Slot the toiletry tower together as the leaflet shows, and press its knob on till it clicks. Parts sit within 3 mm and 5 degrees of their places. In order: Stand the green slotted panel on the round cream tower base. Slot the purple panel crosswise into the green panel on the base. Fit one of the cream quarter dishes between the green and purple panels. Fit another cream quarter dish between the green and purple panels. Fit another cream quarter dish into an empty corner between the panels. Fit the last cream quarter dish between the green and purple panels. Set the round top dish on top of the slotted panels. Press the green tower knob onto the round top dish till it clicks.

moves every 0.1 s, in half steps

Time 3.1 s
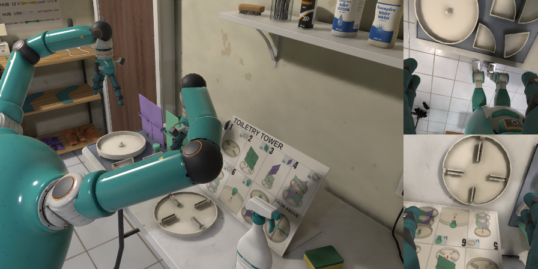C528 R495646485499600500427499568126t500425646i512574647m488574647e502601411 L416628559500600500573500432126t500575645i512426647m488426647e345591567

hold
R500494500 L500496500e502506506
R500482500e506502503 L500482498e509510513
R498468500e511500507 L498466498e513502515
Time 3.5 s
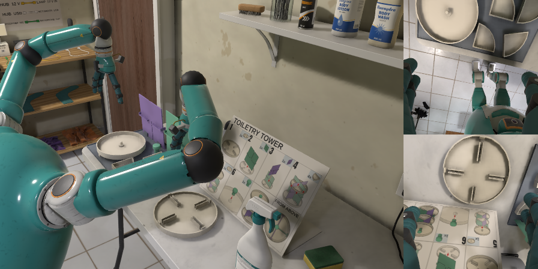C528 R495643485499600501427499568126t500425646i512574647m488574647e502601411 L416625559500600500573500432126t500575645i512426647m488426647e346592568

R500456500e509488507 L498454498e515492513
R500442500502500498500e505476508 L500444500502500500500e517484509
R500442498e503472508 L500444500e516478505
R498448498e500468506 L500448498e512474501
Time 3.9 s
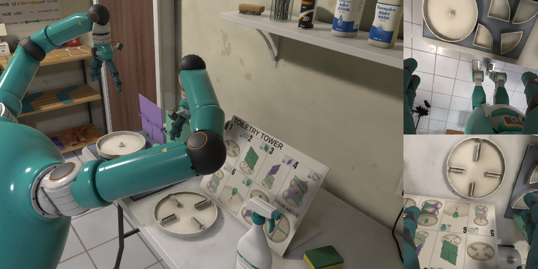C528 R495631484500600501427499568126t500425646i512574647m488574647e504597413 L416613559501600501573500432126t500575645i512426647m488426647e350589570

R498456500e498466504 L500456498e508472499
R500460500e498466504 L498460500500500500500e504470498
R500460500e498466502 L498460500e502468498
R500456500e496464502 L500458500e501462494
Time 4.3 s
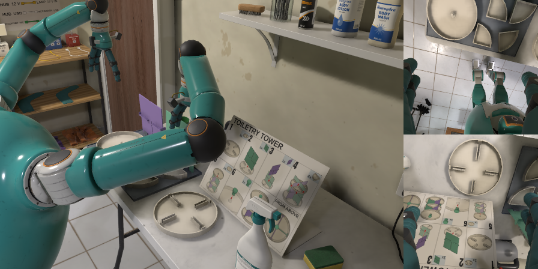C528 R495623484500600501427499568126t500425646i512574647m488574647e503590414 L416605558501600501573500432126t500575645i512426647m488426647e351582570

R500460500e496468504 L502462500e499460492
R500472502498500500500e496472504 L502472502e497464492
R502488502e498480502 L502488504498500502500e496472494
R502502502498500502500e502498504 L502502504e498488498
